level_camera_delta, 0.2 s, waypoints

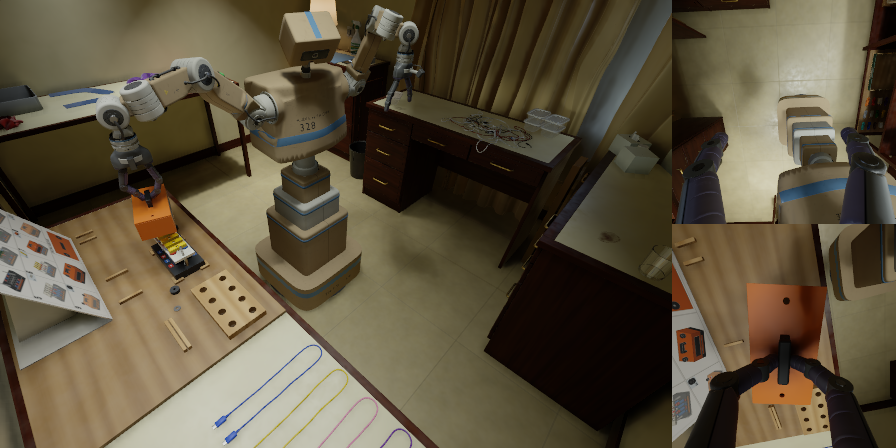R -519 536 763, -1 100 1, 88 0 47, 8, tips 0 -12 145, 0 12 146. L 252 443 1280, 0 100 0, -70 0 -71, 126, tips 0 75 146, 0 -74 147. Base. Camera 1556, 1 64 77, 100 -2 0

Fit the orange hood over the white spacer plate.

R535509466499474499492t500520490i500472484 L500500500 B500500500
